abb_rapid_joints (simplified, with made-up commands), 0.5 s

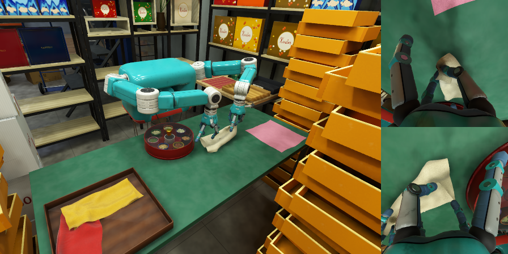R joints 99 18 -76 76 -85 88 65, 459 40 74, 0 0 -100, -97 -22 0, 42, tips 0 -27 123, 94 0 111, 0 28 123, -90 0 114. L joints 92 66 -82 109 -81 81 87, 454 247 70, -1 0 -100, 90 44 -1, 0, tips 0 0 122, 75 0 122, 0 -13 122, -75 0 122. Torso joints 316. Base. Camera 1097 -560 648, -68 52 -52, 59 81 4
T_ROB_R: MoveAbsJ [99.4,18.0,-75.7,76.5,-85.5,88.4,65.3], v10, fine, tool0;
T_ROB_R: g_MoveTo 41.5;
T_ROB_R: Set_thumb [0.0,-27.4,123.4];
T_ROB_R: Set_index [93.5,0.0,110.9];
T_ROB_R: Set_middle [0.0,27.5,123.2];
T_ROB_R: Set_ring [-90.3,0.0,113.6];
T_ROB_L: MoveAbsJ [91.9,66.5,-82.3,109.1,-81.4,81.1,86.8], v10, fine, tool0;
T_ROB_L: g_MoveTo 0.0;
T_ROB_L: Set_thumb [0.0,-0.2,121.8];
T_ROB_L: Set_index [75.5,0.0,121.6];
T_ROB_L: Set_middle [0.0,-12.8,121.6];
T_ROB_L: Set_ring [-74.8,0.0,122.3];
Set_torso [316.2];
Set_base [0.0,0.0,0.0];

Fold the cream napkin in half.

T_ROB_R: MoveAbsJ [98.3,14.8,-77.2,77.6,-87.1,86.3,68.7], v80, fine, tool0;
T_ROB_R: g_MoveTo 41.8;
T_ROB_R: Set_thumb [0.0,-27.6,123.5];
T_ROB_R: Set_index [97.5,0.0,107.1];
T_ROB_R: Set_middle [0.0,27.3,123.3];
T_ROB_R: Set_ring [-95.0,0.0,109.3];
T_ROB_L: MoveAbsJ [91.2,67.0,-82.5,109.3,-82.1,80.7,85.2], v20, fine, tool0;
T_ROB_L: Set_thumb [0.0,-23.3,101.9];
T_ROB_L: Set_index [76.1,0.0,121.4];
T_ROB_L: Set_middle [0.0,21.2,94.1];
Set_base [0.2,0.0,0.0];
